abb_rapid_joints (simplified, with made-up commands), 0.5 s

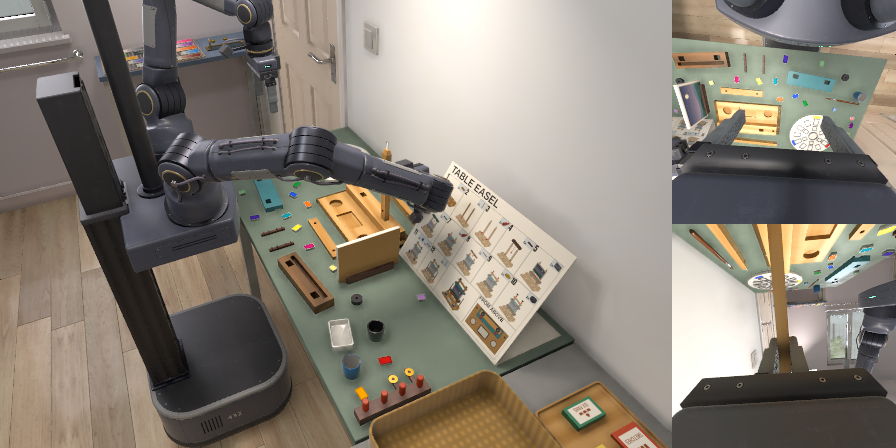R joints 43 60 24 58 28 92 -121, 543 -281 208, 0 97 -25, -100 -1 -1, 15. L joints -54 23 -1 94 -12 79 57, 304 -52 369, 0 0 -100, 0 100 0, 110. Torso joints 572. Base. Camera -22 -1257 911, 31 73 -62, 91 -41 -4
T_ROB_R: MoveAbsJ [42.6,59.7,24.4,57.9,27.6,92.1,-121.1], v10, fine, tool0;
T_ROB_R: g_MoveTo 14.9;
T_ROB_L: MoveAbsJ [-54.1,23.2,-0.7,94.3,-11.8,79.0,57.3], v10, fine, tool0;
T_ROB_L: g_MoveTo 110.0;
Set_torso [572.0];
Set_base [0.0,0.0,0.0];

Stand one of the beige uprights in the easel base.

T_ROB_R: MoveAbsJ [42.7,59.5,24.6,58.2,27.5,91.8,-120.9], v10, fine, tool0;
T_ROB_R: g_MoveTo 0.5;
T_ROB_L: MoveAbsJ [-54.1,23.2,-0.7,94.1,-11.7,79.3,57.3], v10, fine, tool0;
Set_torso [570.7];
